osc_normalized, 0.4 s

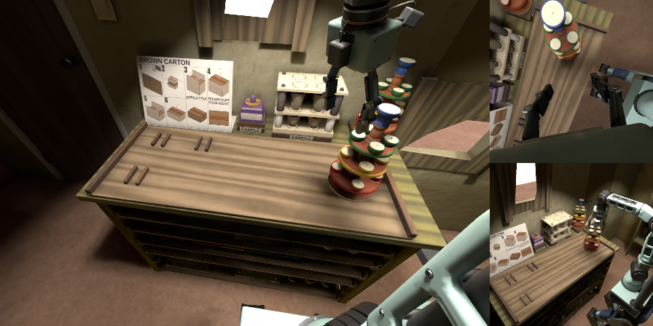R 440 -19 349, 12 -19 -97, -84 -54 0, 90. Base. Head 8 45. Camera 0 146 605, 70 10 -71, 14 -99 0

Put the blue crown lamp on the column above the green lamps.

[-0.029, 0.042, -0.046, 0.000, 0.000, 0.000, -0.31, 0.000, 0.000, 0.000, 0.000, 0.000]
